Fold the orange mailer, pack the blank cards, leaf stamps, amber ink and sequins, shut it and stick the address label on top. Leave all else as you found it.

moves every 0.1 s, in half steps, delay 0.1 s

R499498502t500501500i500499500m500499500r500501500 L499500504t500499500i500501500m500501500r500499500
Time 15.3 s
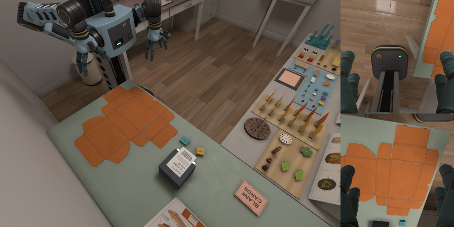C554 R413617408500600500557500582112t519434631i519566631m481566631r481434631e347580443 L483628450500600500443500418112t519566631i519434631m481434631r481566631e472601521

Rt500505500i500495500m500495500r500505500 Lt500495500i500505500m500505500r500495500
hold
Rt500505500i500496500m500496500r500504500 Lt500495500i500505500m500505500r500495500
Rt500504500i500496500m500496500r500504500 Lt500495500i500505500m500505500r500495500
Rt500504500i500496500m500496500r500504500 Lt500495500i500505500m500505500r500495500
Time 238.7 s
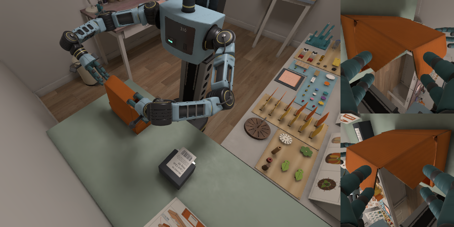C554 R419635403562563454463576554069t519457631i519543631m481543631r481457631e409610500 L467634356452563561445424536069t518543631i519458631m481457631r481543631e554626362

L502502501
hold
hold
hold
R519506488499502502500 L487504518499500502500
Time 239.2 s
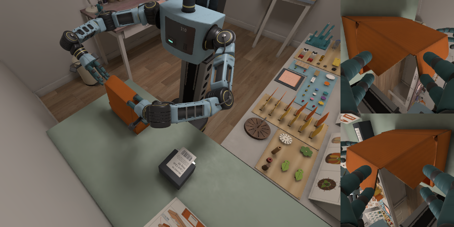C554 R419635403562563454463576554069t519457631i519543631m481543631r481457631e409610500 L467635356453563561445424536069t518543631i519458631m481457631r481543631e554626362

R536512475497502503500 L472512533497500503500
R548522463 L463524544495500504500
R544530466495500506500 L465532544493500506500
R541536484486500515500 L483538541486500515500
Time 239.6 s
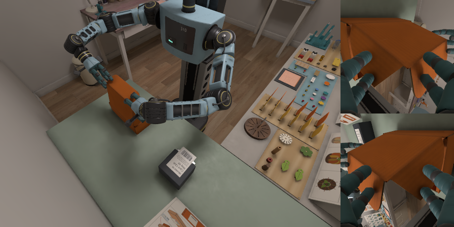C554 R425637398561564453462576553069t519457631i519543631m481543631r481457631e410611499 L462638361452564560447424538069t518543631i519458631m481456631r481543631e552628363

R541538505476500524500 L504538541478500523500m500501500e547548518
R540534524466500533500 L523534541468500532500
R539530532463500536500r500502500 L531530541463500538500m500502500r500497500
R535532534461500538500m500498501r500503500e505500582 L532534537461500538500r500496500
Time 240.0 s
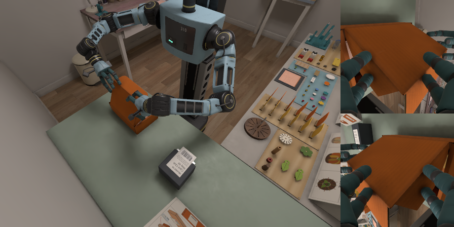C554 R431644399552565444451576542069t519457631i519543631m481544631r481454631e410614504 L463644368442564550458424549070t518543631i519457631m481455631r481546631e559635366

R534534532465500537500r500504500 L531536535462500534500m500503500r500495500
R531530535483504536500 L532530532465496516500r500495501
R530522537505508532500r500504500 L536522529467492495500r500494501
R527514536524514531500m500497500r500505501 L535514527470488475500m500504501
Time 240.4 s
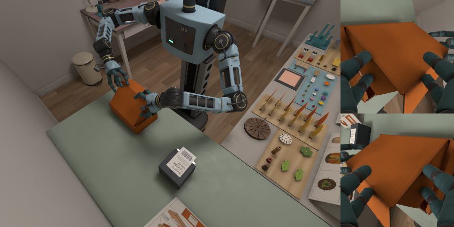C554 R437649405536564433434569531069t519457631i519543631m481544631r481455631e411613517 L468649373431564535469431565070t518543631i519457631m481456631r481545631e575640370

R522508533531516528500m500499500 L534510523471486467500
R514504521525512522500 L523506514479488473500m500500501r500496500
R505500511 L512502507m500499500r500496500
Rm500501500
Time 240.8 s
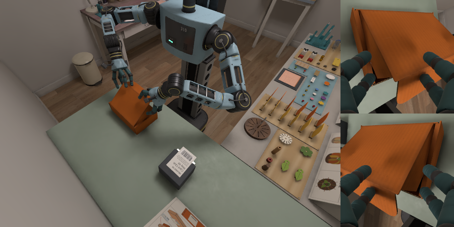C554 R440651410520578441428552545069t519457631i519543631m481542631r481458631e410610517 L473651376441578519454448572070t518543631i519457631m481458632r481543631e577637368

Rr500501500
Lr500497500
hold
Rr500501500
L500490492503494495500
Rr500500499 L497470474506482484500
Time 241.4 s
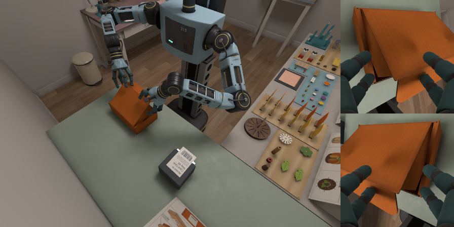C554 R440651410519579442428551546069t519457631i519543631m481543631r481458631e410610516 L474651376442579518453449572070t518543631i519457631m481458631r481542631e577636368

L490458457505478476500r500498500
L482456445502482470500r500501500
L476466438495490470500r500502500
L470472434492498471500
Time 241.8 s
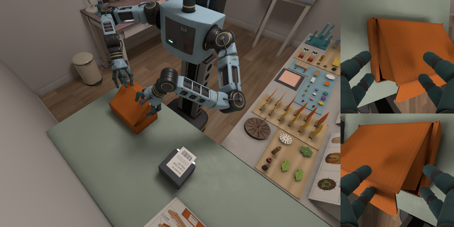C554 R440651410519579442428551546069t519457631i519543631m481543631r481457631e410610516 L471645368452587515438455564070t518543631i519457631m481458631r481541631e568633364

Rr500500501 L474480445491502478500r500502500
L485488469494502487500
hold
L502498499
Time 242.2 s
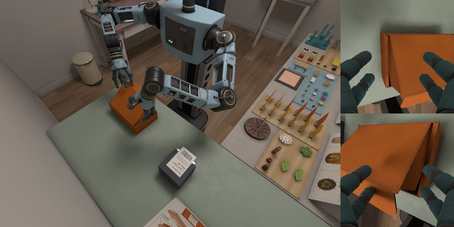C554 R440651410520579442428552546069t519457631i519543631m481543631r481457631e410610516 L467642360464592512433466566070t518543631i519457631m481458631r481542631e556626362

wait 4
L502500499
hold
Rr500501500
hold
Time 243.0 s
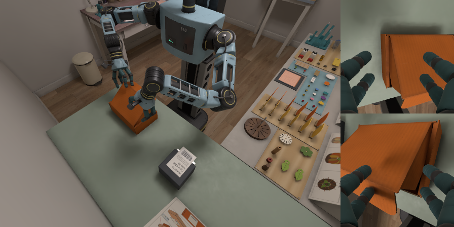C554 R440651410520579442428552546069t519457631i519543631m481543631r481457631e410610516 L468642359463592511433466566070t518543631i519457631m481458631r481543631e556626362

hold
L464512492497500497500
L427524484492500494500
L400536479489500491500
L394538479488500489500
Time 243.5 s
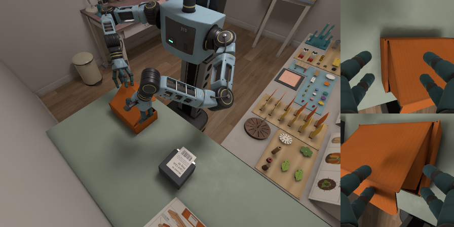C554 R440651410519579442428551546069t519457631i519543631m481543631r481457631e410610516 L462644358465593510433468567070t518543631i519457631m481458631r481543631e550625362

L396540485486500489500
L400542492487498491500
Rr500502500 L415546508490498493500
L433548526494500495500
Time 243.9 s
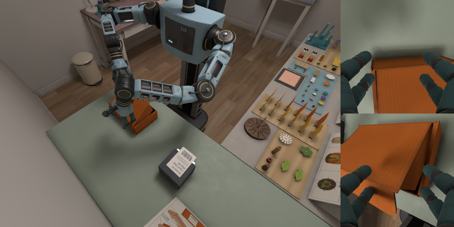C554 R440651410520579442428551546069t519457631i519543631m481543631r481456631e410610516 L444652355472596504431477569070t518543631i519457631m481458631r481543631e531620368

L449552540497500497500
Rr500503500 L456552548497500497500
L461554551497500497500
L465552550499500496500
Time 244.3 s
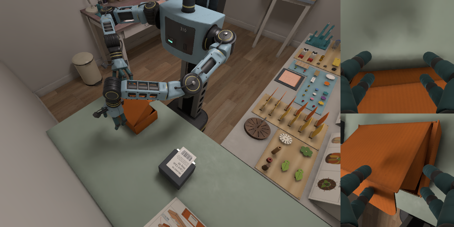C554 R440651410520579442428552546069t519457631i519543631m481543631r481456631e410610516 L433661360476597502430481569070t518543631i519457631m481458631r481543631e521619375

R503500503 L477546542502502493500
R506500505 L491536532504502491500
R508500506r500503500 L503530524505502488500
R510500505499500502500 L510524520505502488500
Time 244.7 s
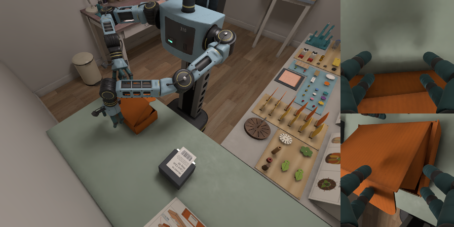C554 R440651410520579442428552546069t519457631i519543631m481543631r481456631e410610516 L428670368480598503430484569070t518543631i519457631m481458631r481543631e514619382

R506504500492500509500 L510516514
R501508496482500518500
R495512491478500523500
R493514490476500524500
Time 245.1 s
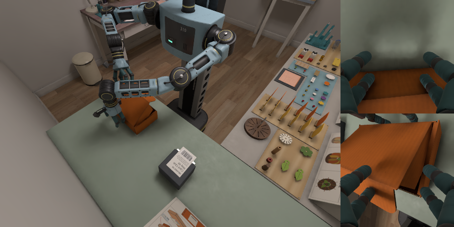C554 R440652411516577439426550544069t519457631i519543631m481543631r481458631e411610518 L429673371486599505430486570070t518543631i519457631m481458631r481543631e512619385

R495520489482500518500
R493526492489502512500 L502500499502500499500
R498530494 Lm500499500
R499530498501502502500
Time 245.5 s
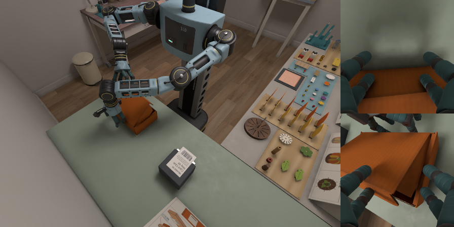C554 R439655409508571430420547538069t519457631i519543631m481543631r481456631e411612520 L429673371486599505430486570070t518543631i519457631m481457631r481543631e512619385

R502522499
Rr500505501 Lm500500499
Rr500506501
hold
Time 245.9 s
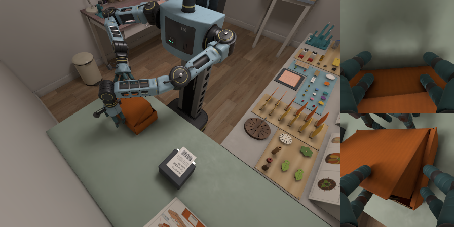C554 R439658409508571430420547538070t519457631i519543631m481543631r481455631e412613520 L429673371486599506430486570070t518543631i519457631m481456631r481543631e511618386

hold
R505518503496502509500r500507500
R510530507495504518500
R516536512499508519500 Lr500501500
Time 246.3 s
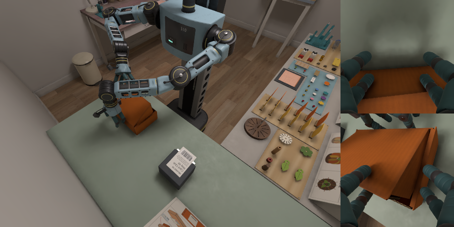C554 R439659409507570429420546538070t519457631i519543631m481543631r481455631e412614520 L429673371486599506430486570070t518543631i519457631m481457631r481543631e511618386

R517532516508510514500r500507501 Lm500500501
R518524518520510503500
R518518520529510492500e493496469 Lm500501501
R518516518535508485500t499500501 Lr500501499
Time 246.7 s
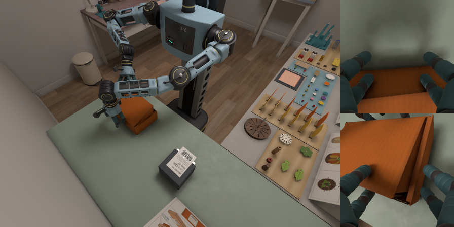C554 R441665412498573431418538543070t519457631i519543631m481543631r481458631e412617519 L429673371486599506430486570070t518543631i519457631m481456631r481543631e511618386

R517520516539506482500
R514526511537506485500r500497499 Lr500499500
R511530509532504489500r500495499
R507524504521502494500 Lr500500501
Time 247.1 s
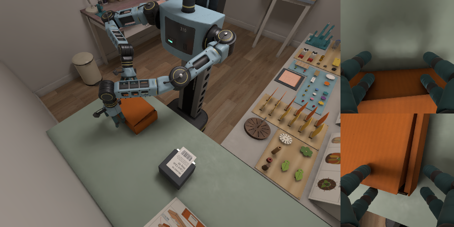C554 R444669415503586448424536554071t519456632i519543631m481543631r481462632e411616513 L429674371486599506430486569070t518543631i519457631m481457632r481544631e511618386

R505512503r500497500 Lm500499500
Rt500502499
hold
hold
